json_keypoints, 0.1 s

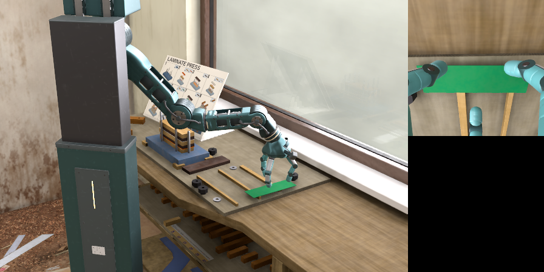R 127 -555 75, -1 1 -100, -25 97 1, 82, tips 0 -49 152, 43 25 152, -43 25 152. Base. Camera -1611 -698 926, 91 21 -37, 22 -97 0
{"arm": {"points": [128.6, -555.6, 194.5, 139.7, -604.1, 73.9, 114.4, -505.0, 75.1], "thumb": [0.0, -49.5, 151.9], "index": [42.6, 24.6, 152.0], "middle": [-43.0, 24.8, 151.9]}, "base": [0.0, 0.0, 0.000]}

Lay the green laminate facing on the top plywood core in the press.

{"arm": {"points": [129.8, -556.6, 187.4, 141.0, -605.2, 66.7, 115.5, -505.6, 68.0], "thumb": [0.0, -49.7, 152.0], "index": [42.8, 25.0, 152.1], "middle": [-43.4, 24.8, 152.0]}}
